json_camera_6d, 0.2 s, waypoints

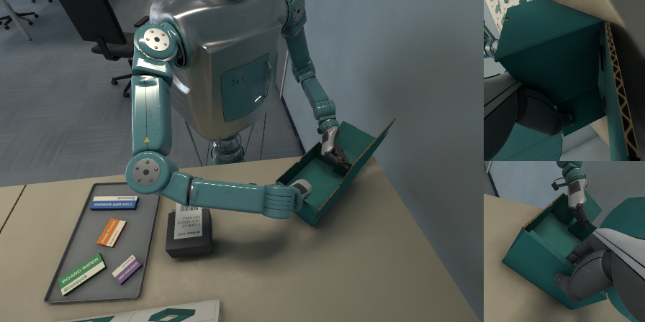R 166 127 693, 10 56 82, 74 -59 31, 0, tips 16 43 119, 17 60 124, 7 45 62. L 363 16 782, 68 72 -10, 67 -57 47, 0, tips 15 -41 123, 17 -52 125, 7 -45 63. Base. Camera 1464, 0 -62 -78
{"right": {"position": [0.166, 0.127, 0.693], "rotation": [-0.659, -0.578, 0.481, 0.745, -0.590, 0.311], "gripper": 0.000, "thumb": [0.016, 0.043, 0.119], "index": [0.017, 0.060, 0.124], "middle": [0.007, 0.045, 0.062]}, "left": {"position": [0.363, 0.016, 0.782], "rotation": [-0.282, 0.385, 0.879, 0.674, -0.572, 0.467], "gripper": 0.000, "thumb": [0.015, -0.041, 0.123], "index": [0.017, -0.052, 0.125], "middle": [0.007, -0.045, 0.063]}, "base": [0.000, 0.000, 0.000]}

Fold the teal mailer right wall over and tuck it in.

{"right": {"position": [0.164, 0.136, 0.708], "rotation": [-0.659, -0.590, 0.466, 0.748, -0.578, 0.327], "gripper": 0.000, "thumb": [0.017, 0.049, 0.118], "index": [0.019, 0.044, 0.118], "middle": [0.007, 0.045, 0.062]}, "left": {"position": [0.365, 0.020, 0.786], "rotation": [-0.283, 0.377, 0.882, 0.674, -0.576, 0.462], "gripper": 0.000, "thumb": [0.021, -0.076, 0.104], "index": [0.024, -0.018, 0.104], "middle": [0.006, -0.045, 0.064]}, "base": [0.000, 0.000, 0.000]}
